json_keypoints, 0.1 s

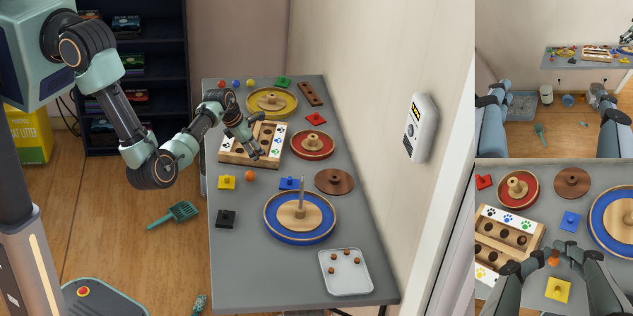R 479 -435 120, 40 -30 -87, -69 -72 -7, 5, tips 0 -11 145, 12 7 146, -12 15 147. L 515 335 198, 61 -72 -34, -78 -62 -8, 126, tips 0 75 145, 12 -74 147, -12 -74 147. Base. Camera -709 -1155 1213, 65 43 -63, 56 -83 0
{"right": {"points": [430.5, -398.8, 224.0, 487.5, -425.6, 121.0, 470.2, -443.6, 119.2], "thumb": [0.0, -11.4, 145.2], "index": [11.5, 6.5, 146.0], "middle": [-11.5, 14.8, 147.0]}, "left": {"points": [442.1, 421.1, 238.6, 458.0, 289.5, 192.1, 572.0, 380.2, 203.8], "thumb": [0.0, 75.1, 145.4], "index": [11.5, -74.1, 146.5], "middle": [-11.5, -74.1, 146.5]}, "base": [0.0, 0.0, 0.000]}

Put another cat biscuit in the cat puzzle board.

{"right": {"points": [465.9, -349.4, 216.4, 515.9, -381.6, 111.7, 502.5, -396.4, 111.7], "thumb": [0.0, -9.0, 144.3], "index": [11.5, 7.2, 145.9], "middle": [-11.5, 10.5, 145.7]}, "left": {"points": [443.3, 421.3, 237.9, 459.2, 289.7, 191.5, 573.2, 380.4, 203.3]}, "base": [-0.1, 0.1, 0.000]}
